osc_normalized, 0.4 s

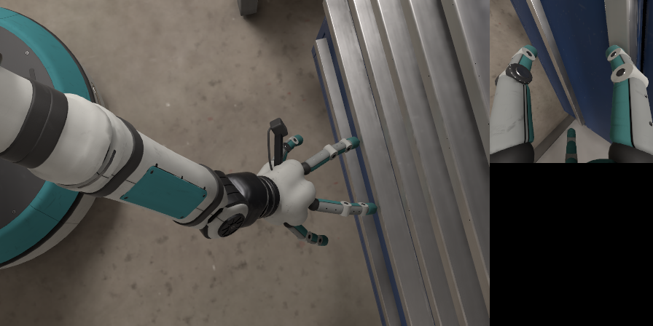R 705 -309 126, 68 0 -73, 23 -95 21, 158, tips 0 -90 147, 86 -27 147, 53 72 147, -53 73 147, -85 -28 147. Camera 555 -351 1027, 4 12 -99, 97 -23 1

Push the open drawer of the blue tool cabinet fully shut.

[0.104, -0.001, 0.001, 0.000, -0.022, -0.001, -1.00, 0.000, 0.000, 0.000, -0.013, 0.000, 0.002, -0.015, 0.004, 0.007, 0.000, 0.000, 0.000, 0.000, 0.000, 0.000]
